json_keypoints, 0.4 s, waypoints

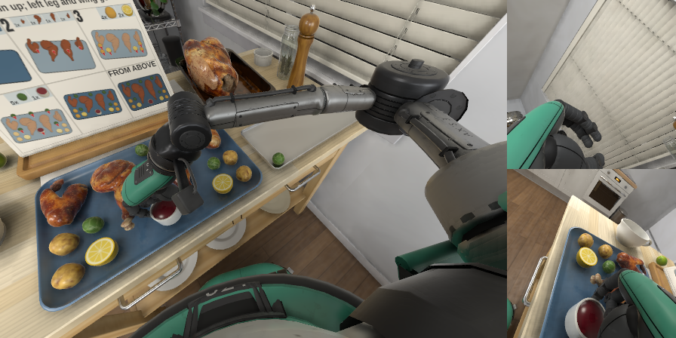R 298 117 57, 0 -1 -100, -6 100 -1, 31, tips 13 15 124, 14 77 125, 7 45 63, -10 43 56, -22 42 51. L 522 141 381, 60 -62 -51, -37 34 -86, 14, tips 15 -32 124, 24 -62 125, 6 -61 125, -10 -40 66, -22 -39 60. Base. Head -14 49. Camera 117 -19 411, 55 -16 -82, -25 -97 2
{"right": {"points": [297.1, 117.4, 176.9, 299.1, 91.1, 57.0, 296.1, 142.4, 56.7], "thumb": [12.8, 14.6, 124.3], "index": [14.0, 77.1, 125.2], "middle": [6.6, 45.0, 62.9], "ring": [-9.8, 42.9, 55.5], "little": [-21.8, 41.8, 50.6]}, "left": {"points": [449.6, 215.2, 442.1, 515.6, 147.0, 366.7, 528.3, 135.2, 396.1], "thumb": [15.2, -32.4, 124.2], "index": [24.0, -61.6, 125.2], "middle": [6.2, -61.4, 125.4], "ring": [-9.9, -40.1, 65.8], "little": [-21.5, -39.0, 59.5]}, "base": [0.0, 0.0, 0.000], "head": [-0.250, 0.864]}

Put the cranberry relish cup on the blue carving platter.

{"right": {"points": [297.1, 115.7, 153.7, 299.3, 88.8, 33.8, 296.3, 142.3, 33.7], "thumb": [12.8, 13.3, 124.3], "index": [14.0, 78.2, 125.2], "middle": [6.6, 45.0, 62.8], "ring": [-10.0, 42.7, 55.6], "little": [-21.5, 41.8, 50.6]}, "left": {"points": [449.1, 214.8, 442.0, 515.1, 146.6, 366.7, 527.8, 134.8, 396.1], "thumb": [14.9, -31.7, 123.9], "index": [23.6, -61.4, 125.5], "middle": [6.2, -61.8, 125.4], "ring": [-9.9, -40.1, 66.3], "little": [-21.0, -38.9, 60.0]}}
